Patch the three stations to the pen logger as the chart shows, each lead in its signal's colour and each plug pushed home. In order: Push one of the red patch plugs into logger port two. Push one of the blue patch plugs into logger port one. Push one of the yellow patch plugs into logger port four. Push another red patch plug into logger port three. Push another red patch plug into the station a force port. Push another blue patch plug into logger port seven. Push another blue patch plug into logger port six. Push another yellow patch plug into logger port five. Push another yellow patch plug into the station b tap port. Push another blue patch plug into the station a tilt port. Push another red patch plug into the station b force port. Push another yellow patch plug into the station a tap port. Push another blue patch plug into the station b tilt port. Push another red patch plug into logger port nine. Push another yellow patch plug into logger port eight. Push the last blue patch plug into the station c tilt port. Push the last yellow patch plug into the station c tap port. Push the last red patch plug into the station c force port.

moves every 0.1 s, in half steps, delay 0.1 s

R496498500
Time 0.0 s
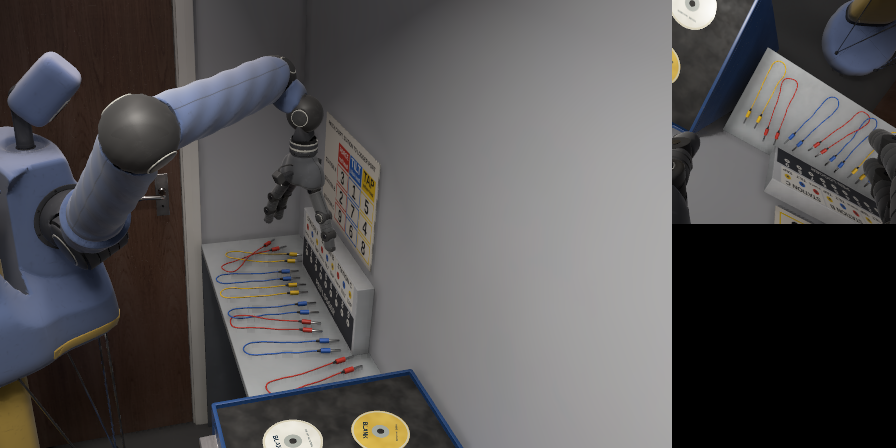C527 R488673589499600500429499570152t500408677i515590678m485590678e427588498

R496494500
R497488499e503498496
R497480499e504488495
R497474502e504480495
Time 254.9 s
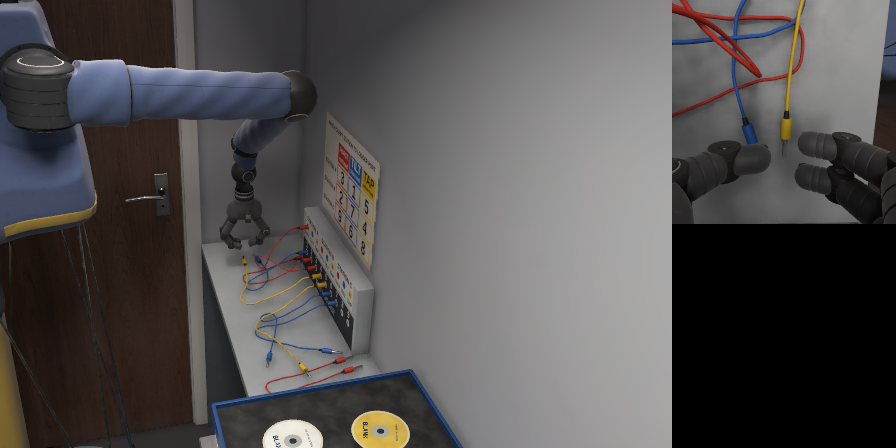C527 R440769736499600506402500479021t500478659i515521660m485521660e478618652

R489558497
R495554498e495570487
R495542498e496564484
R496528497499498498500e494538494
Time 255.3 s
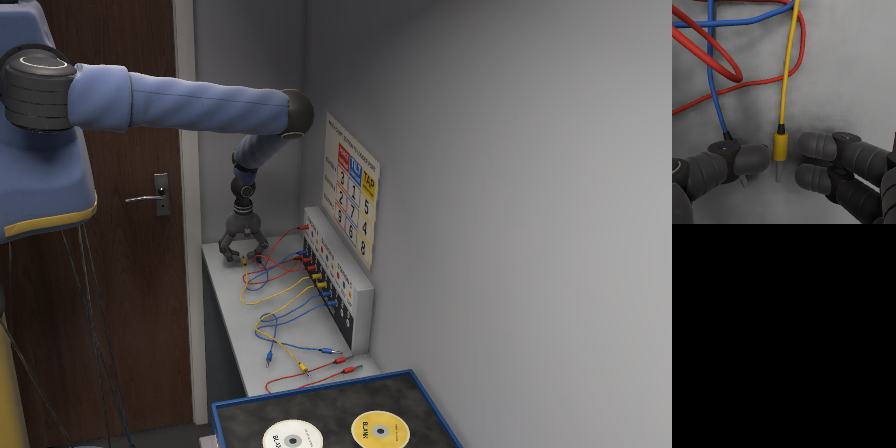C527 R438781735498600506402499478021t500478659i515521660m485521660e477631650

R494512501501492497500e495512503
R491506500502488499500e497502504
R490504499500486500500
R490504499498486501500
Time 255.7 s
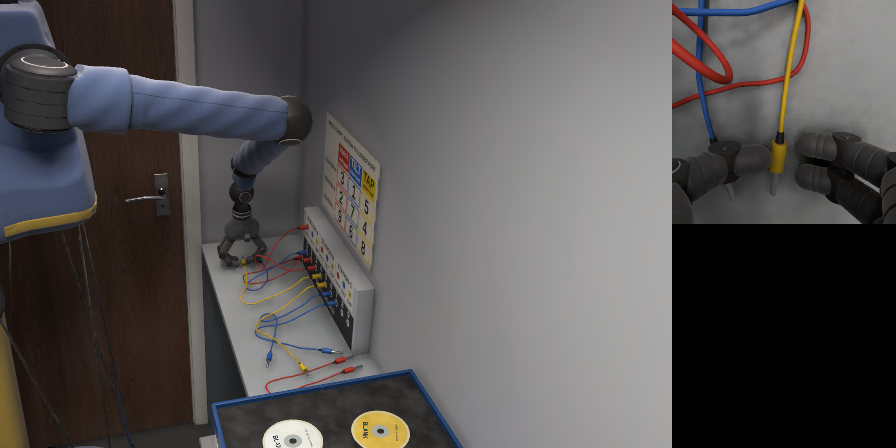C527 R437783735498600506405500470020t500478658i515521660m485521660e476631651

R489504497500486500500
R489504497500486500500i500500501
R492504498
R495504498i500502502
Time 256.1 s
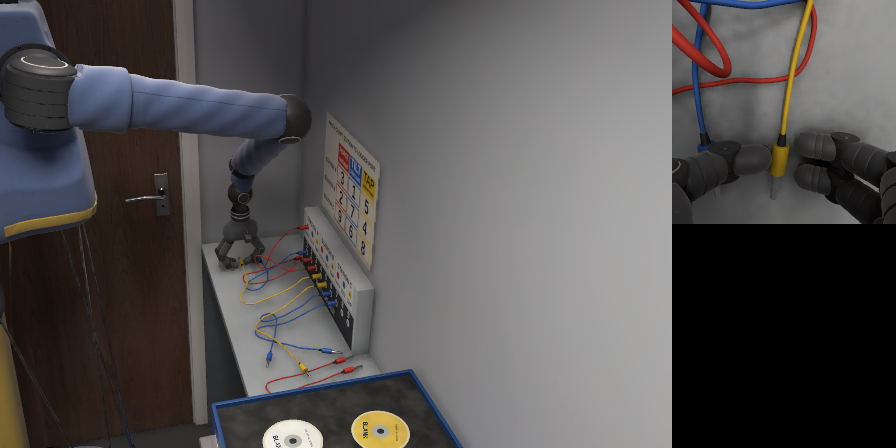C527 R436784734498600506407500462019t500478658i515519658m485520660e476631652

hold
Rt500504501i500497502m500495500
hold
R497500499t500504500m500495500
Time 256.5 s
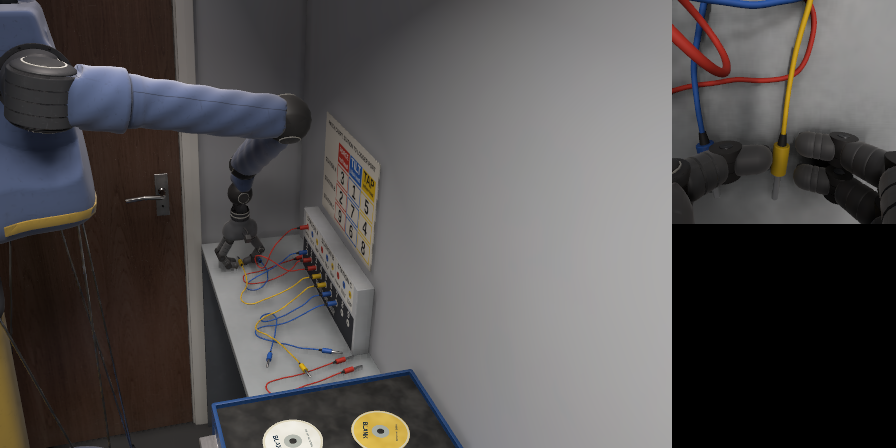C527 R436784734497600505408500462014t500481658i515517659m485517660e476631652

R497496499t500504500i500497501m500495500
R498494501i500496501m500495500
R497494502t500499500i500496500m500499500
Rt500501499i500499499m500499499
